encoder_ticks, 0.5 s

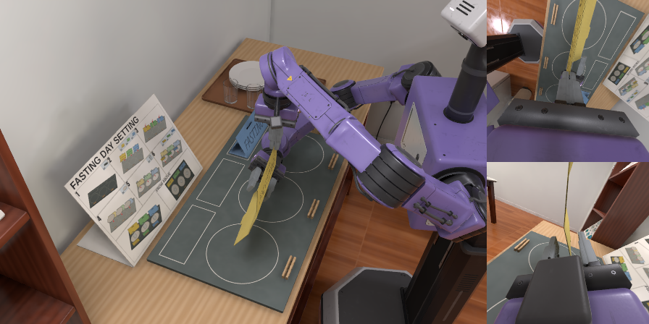R joints 47 35 114 96 143 31 45, 515 67 157, 17 98 4, 83 -17 53, 40. L joints 135 24 68 86 -12 -114 -7, 479 79 347, -1 0 -100, 98 -17 -1, 0. Torso joints 716. Base. Camera 464 930 1094, 8 -72 -69, -99 -11 0
2578,2451,3346,3146,3679,2401,2556,40,3586,2323,2827,3031,1913,749,1969,0,716,0,0,2048

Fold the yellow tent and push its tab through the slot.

2579,2446,3350,3138,3672,2407,2540,0,3586,2323,2827,3031,1913,749,1969,0,716,0,0,2048
